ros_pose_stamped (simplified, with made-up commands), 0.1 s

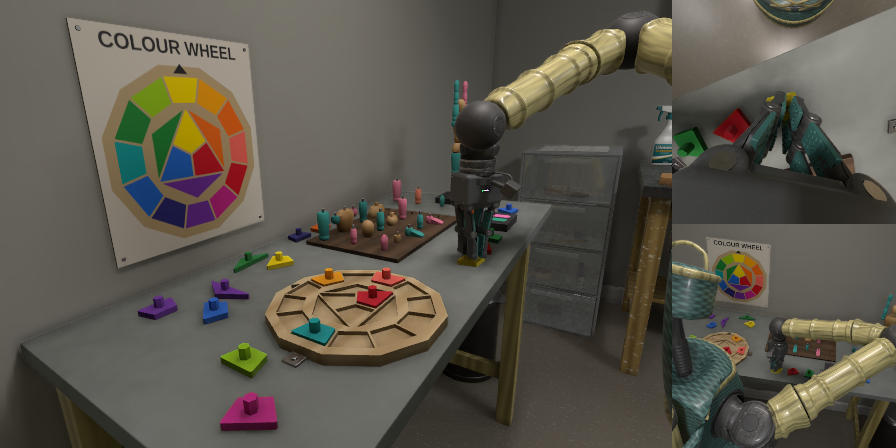R 522 -53 33, 1 0 -100, 29 96 0, 8. Base. Camera 62 570 297, 80 -53 -27, -56 -83 -4
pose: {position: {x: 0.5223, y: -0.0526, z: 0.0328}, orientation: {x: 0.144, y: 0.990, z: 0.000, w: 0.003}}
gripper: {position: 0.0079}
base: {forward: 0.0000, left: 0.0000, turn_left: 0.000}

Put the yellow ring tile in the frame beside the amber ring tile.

pose: {position: {x: 0.5219, y: -0.0517, z: 0.0406}, orientation: {x: 0.145, y: 0.989, z: 0.000, w: 0.003}}
gripper: {position: 0.0000}
